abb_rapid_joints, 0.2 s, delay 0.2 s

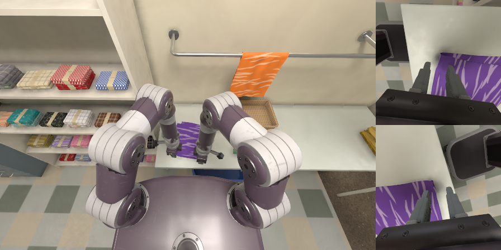R joints -25 26 64 89 -33 1 -22, 311 -75 54, 2 0 -100, -98 18 -2, 34. L joints -21 38 47 94 -19 0 -60, 350 76 52, 3 -1 -100, 98 -18 3, 34. Torso joints 815. Base. Head 0 57. Camera 12 0 877, 54 0 -84, 0 -100 0
T_ROB_R: MoveAbsJ [-24.9,25.8,63.8,88.6,-32.6,1.2,-22.2], vmax, fine, tool0;
T_ROB_R: g_MoveTo 33.9;
T_ROB_L: MoveAbsJ [-21.4,37.8,46.5,93.6,-18.6,0.4,-60.2], vmax, fine, tool0;
T_ROB_L: g_MoveTo 33.6;
Set_torso [815.2];
Set_base [0.0,0.0,0.0];
Set_head [0.1,57.4];

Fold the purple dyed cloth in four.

T_ROB_R: MoveAbsJ [-22.4,33.0,51.2,94.2,-32.7,1.1,-24.6], vmax, fine, tool0;
T_ROB_L: MoveAbsJ [-20.5,47.5,29.0,100.7,-11.8,1.3,-61.5], vmax, fine, tool0;
